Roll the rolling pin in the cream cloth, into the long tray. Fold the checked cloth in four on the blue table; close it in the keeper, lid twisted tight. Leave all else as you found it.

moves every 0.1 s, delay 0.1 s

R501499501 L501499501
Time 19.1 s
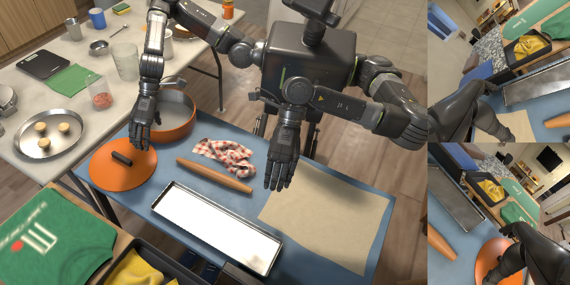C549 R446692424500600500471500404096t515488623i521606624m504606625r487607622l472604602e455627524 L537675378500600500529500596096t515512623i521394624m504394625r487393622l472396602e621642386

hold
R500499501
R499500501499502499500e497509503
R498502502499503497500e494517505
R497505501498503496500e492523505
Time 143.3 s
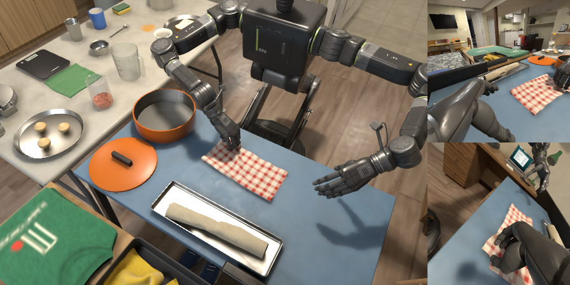C549 R512730450500600500583500445022t515528624i521565626m504565625r488566622l473568609e447681526 L586704391452581534574516565096t515512623i521396625m504394626r487394622l472395602e670660453

R503484506t500489500i500511500m500511500r500511500l500511500
R503480498
R505481492
R507485484
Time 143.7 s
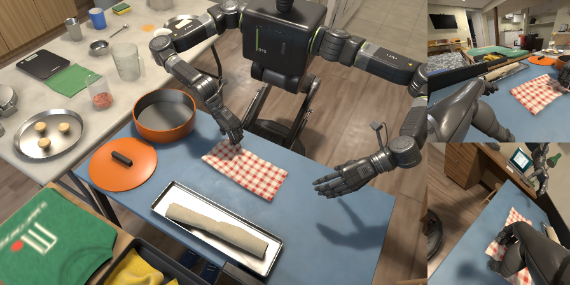C549 R513725453500600500584500445042t515518624i521576626m504576625r488576622l473578610e446679527 L586704391452581534574517565096t515512623i521396625m504394626r487394622l472395602e670660453

R509487477
R510489469
R512491464e522493469
R513493460e527493467
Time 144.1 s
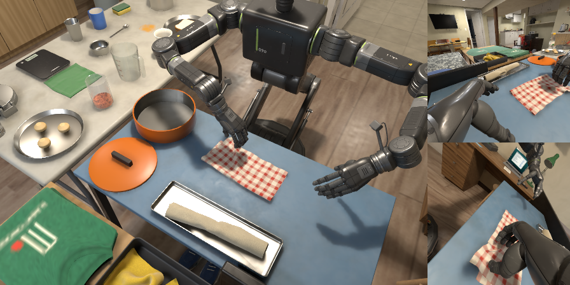C549 R516719444500600500584500445045t515517624i521577626m504577625r488577622l473579609e451677518 L586704390452581534574516565096t515512623i521396625m504394626r487394622l472395602e670660453

R514493459e530493467
R514492459
R513493461
R508495475
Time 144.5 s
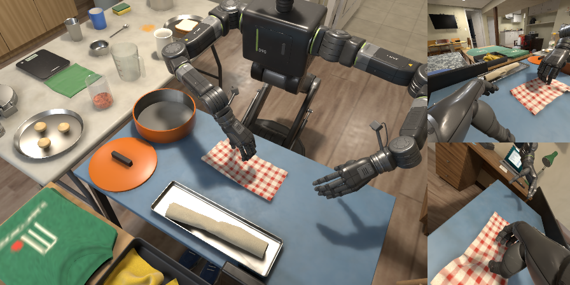C549 R522717427500600501584500445045t515517624i521577626m504577625r488577622l473579609e463674505 L586704390452581534574516565096t515512623i521396625m504394626r487394622l472395602e670660453

hold
hold
hold
hold
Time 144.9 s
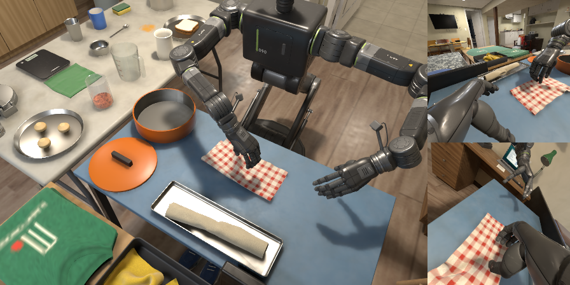C549 R524716420500600500584500445045t515517624i521577626m504577625r488577622l473579609e469673501 L586704391452581534574517565096t515512623i521396625m504394626r487394622l472395602e670660453

hold
hold
hold
hold
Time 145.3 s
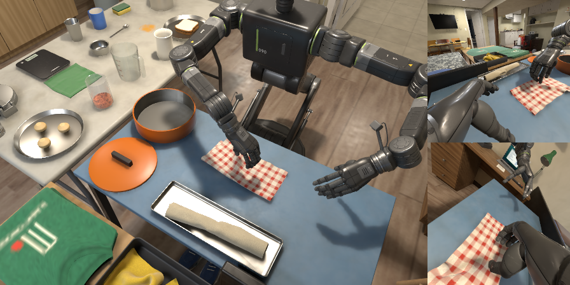C549 R524716420500600500584500445045t515517624i521577626m504577625r488577622l473579609e469673501 L586704391452581534574517565096t515512623i521396625m504394626r487394622l472395602e670660453

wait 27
R503508501500501500500
R506518500500502500500
R507523500500503500500
R505520501500503500500
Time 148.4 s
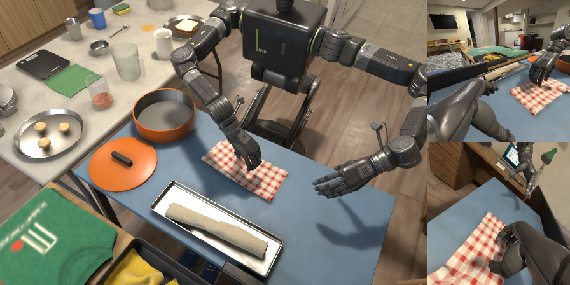C549 R526721420500600500583500444045t515517624i521577626m504577625r488577622l473579609e470675500 L586704391452581534574517565096t515512623i521396625m504394626r487394622l472395602e670660453

R504518501
R503516501
R501514501
R501512502
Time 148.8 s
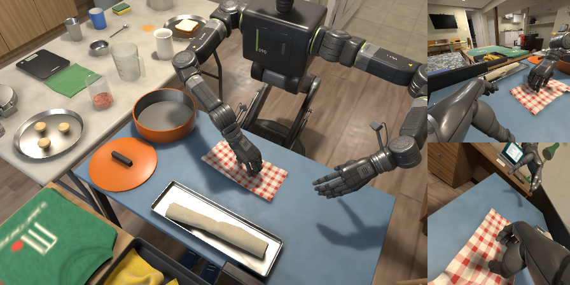C549 R527728419500600500581500442045t515517624i521577626m504577625r488577622l473579609e471680501 L586704391452581534574517565096t515512623i521396625m504394626r487394622l472395602e670660453

hold
R500503502
hold
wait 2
R499504502500500500500i501501500
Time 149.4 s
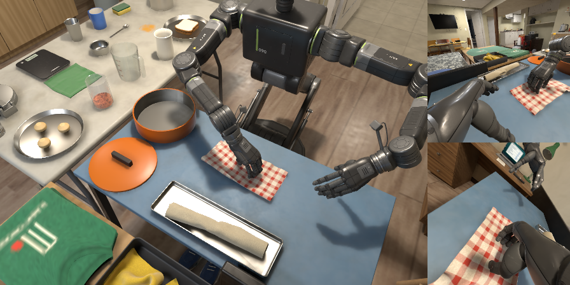C549 R528730420500600500581500442045t515516624i521576625m504576625r488577622l473579609e472681501 L586704391452581534574517565096t515512623i521396625m504394626r487394622l472395602e670660453

Rt500504500i501497500m500498501r500497500l500498500e500500500
R499505502500500500500t500506500i500495500m500496500r500495500l500496500
Rt500505500m500495500r500495500
R499505502500500500500t500505500i500495500m500495500r500495500l500496500
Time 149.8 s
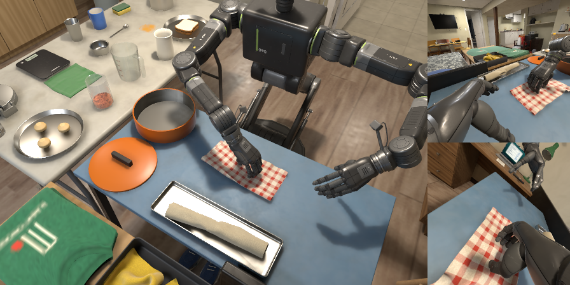C549 R528730419500600499581499442041t514518624i521574625m504574625r488574622l473576609e471681501 L586704391452581534574517565096t515512623i521396625m504394626r487394622l472395602e670660453

Ri500495500m500495500r500495500l500496500
Rt501505500i500495500m500495500r500495500l500496500
Ri500495500m500495500r500495500l500496500
Rt501506500i500495500m500495500r500495500l500495500
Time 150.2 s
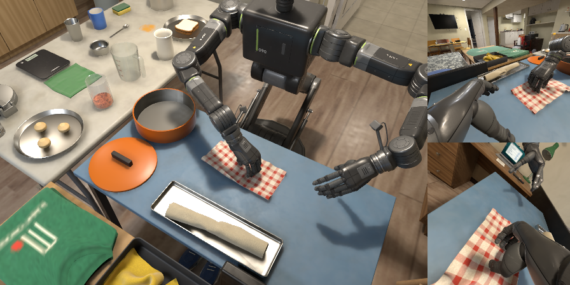C549 R528730419500600499581499442035t514518625i521568625m504568625r488568622l473572609e471681501 L586704391452581534574517565096t515512623i521396625m504394626r487394622l472395602e670660453

Ri500495500m500495500r500495500l500495500
Rt501507500i500495500m500495500r500495500l500495500
Rt500502500i500495500m500495500r500495500l500495500
Ri500494500m500495500r500495500l500495500
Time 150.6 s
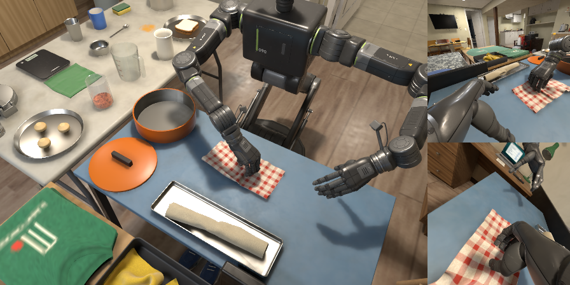C549 R528730419500600499581499442027t515520625i521563626m504562625r488561622l473565609e471681501 L586704391452581534574517565096t515512623i521396625m504394626r487394622l472395602e669660453

Ri500494500m500495500r500495500l500495500
Ri500494500m500495500r500495500l500494500
Ri500494500m500495500r500494500l500494500
Ri500494500m500495500r500494500l500494500
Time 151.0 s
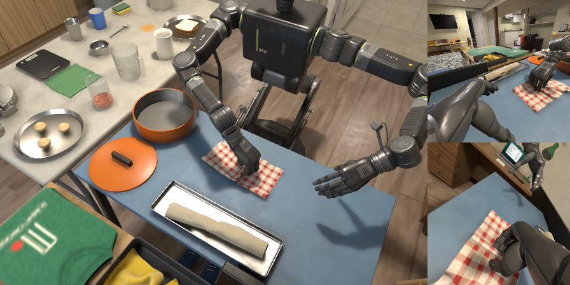C549 R528730419500600499581499442021t514519625i521556626m504556625r488555622l473558610e471681501 L586704391452581534574517565096t515512623i521396625m504394626r487394622l472395602e670660453

Ri500494499m500495500r500494500l500494500
Ri500494499m500494500r500495500l500494500
Ri500496499m500495500
Rt501512498i500497499m500499499
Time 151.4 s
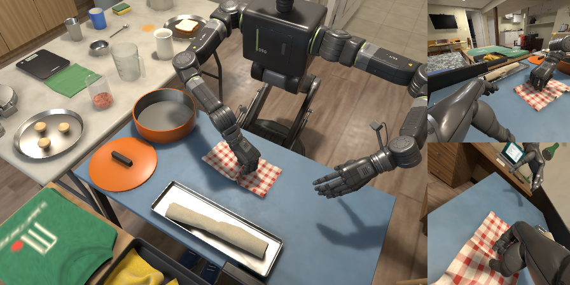C549 R528730419500600499581499442014t514520625i521549625m504549625r487548622l473551610e471681501 L586704391452581534574517565096t515512623i521396625m504394626r487394622l472395602e670660453

Rt502524495i499492497m500497498
Rt503534490i498487494m500494496
Rt503529490i498487493m500493497l500499500
Rm501493497
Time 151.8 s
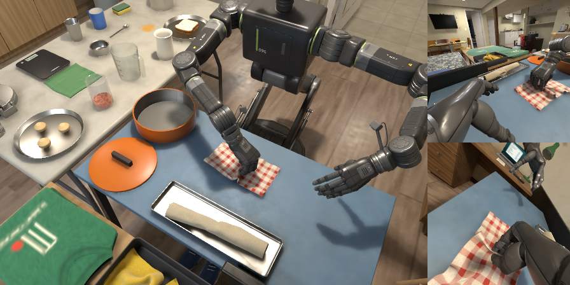C549 R528730419500600499581500442001t515530623i522545624m504547624r488547622l473550610e471681501 L586704391452581534574517565096t515512623i521396625m504394626r487394622l472395602e670660453

Rt503528490m502492497
hold
Ri497486493
hold
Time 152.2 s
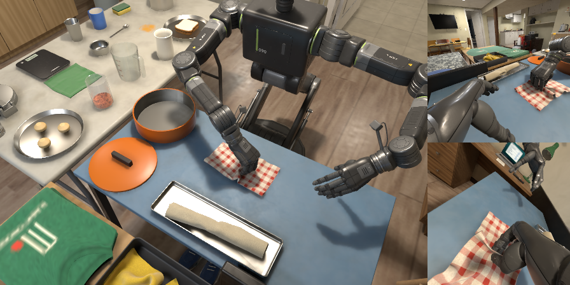C549 R527730419500600499581499442001t515531623i522547624m506547625r488547622l473549610e471681501 L586704391452581534574517565096t515512623i521396625m504394626r487394622l472395602e670660453

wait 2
R500498502
R500490502501500501500
R500480501
R501471501m498491495
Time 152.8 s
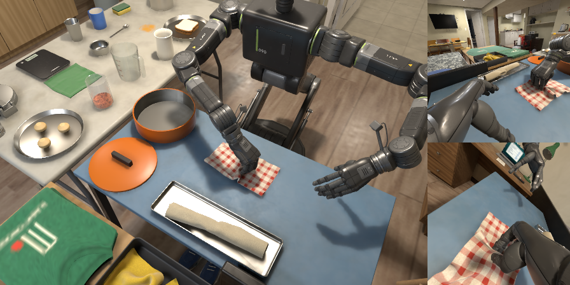C549 R527728419499600500581501442001t515532624i521547624m507548626r488547622l473549610e471680501 L586704390452581534574516565096t515512623i521396625m504394626r487394622l472395602e670660453

R501469501t503527489
R502468500t503528489e503481495
R504469498e506480493
R506468496e508481492
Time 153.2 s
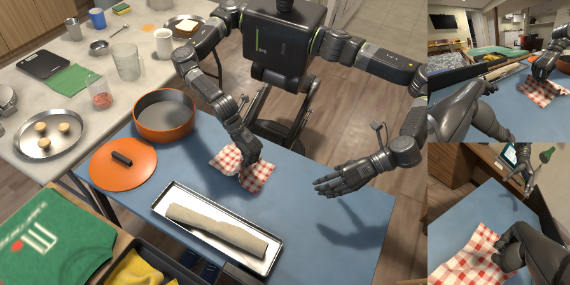C549 R528716419499600500581500442000t515532624i521547624m502548625r488547622l473549610e471674500 L586704391452581534574517565096t515512623i521396625m504394626r487394622l472395602e670660453

R509469495e511484491
R511470494e514483489
R514472492e518481488
R517474489e522475487
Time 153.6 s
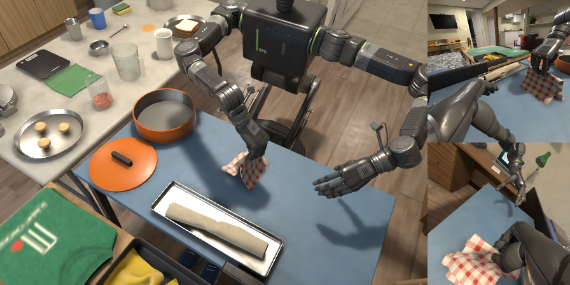C549 R532704416499600500581501442000t515532624i521547624m502548625r488547622l473549610e474667497 L586704390452581534574517565096t515512623i521396625m504394626r487394622l472395602e670660453

R522478485e529472486
R526481482500500500500e538477484
R531484479e548485483
R531488479e553491484
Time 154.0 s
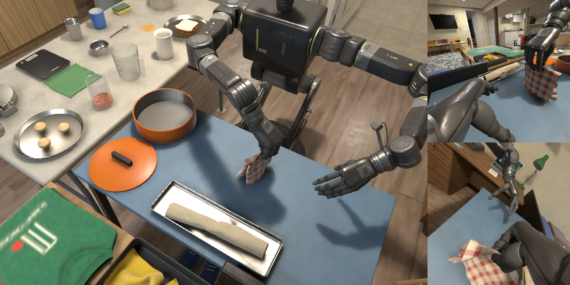C549 R542696409499600501581501442000t515532624i521547625m502548625r488547622l473549610e485657492 L586704391452581534574517565096t515512623i521396625m504394626r487394622l472395602e670660453

R521493486
R508496496
hold
hold
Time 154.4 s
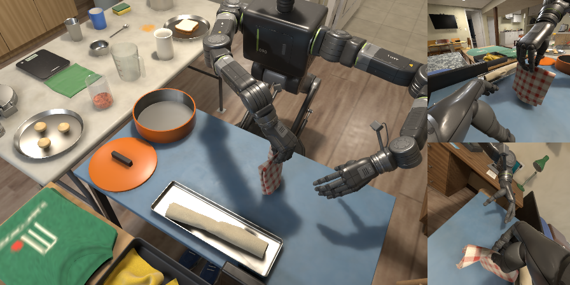C549 R549694404499600501581501442000t515532624i521547625m502548625r488547622l473549610e499654488 L586704390452581534574517565096t515512623i521396625m504394626r487394622l472395602e670660453

hold
hold
hold
R500499502
